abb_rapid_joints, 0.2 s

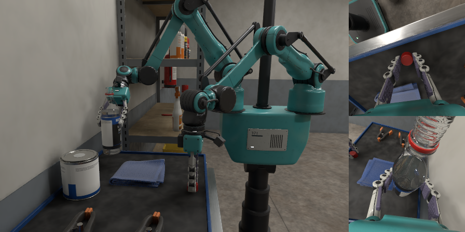R joints 74 37 150 51 78 -80, 363 -640 177, 78 1 -62, 1 -100 0, 65. L joints -47 68 125 0 90 131, 510 -332 26, 0 0 -100, 99 -10 0, 33. Torso joints 353. Camera 1232 -325 390, -97 -9 -21, -9 100 1
T_ROB_R: MoveAbsJ [74.2,37.1,150.0,50.7,77.8,-80.5], vmax, fine, tool0;
T_ROB_R: g_MoveTo 65.4;
T_ROB_L: MoveAbsJ [-46.7,68.1,125.1,-0.2,89.9,131.0], vmax, fine, tool0;
T_ROB_L: g_MoveTo 33.0;
Set_torso [353.2];

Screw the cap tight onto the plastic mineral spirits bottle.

T_ROB_R: MoveAbsJ [75.2,30.7,148.1,52.1,86.4,-87.4], vmax, fine, tool0;
T_ROB_R: g_MoveTo 59.7;
T_ROB_L: MoveAbsJ [-46.7,67.5,124.8,-0.2,89.8,131.0], vmax, fine, tool0;
T_ROB_L: g_MoveTo 23.0;
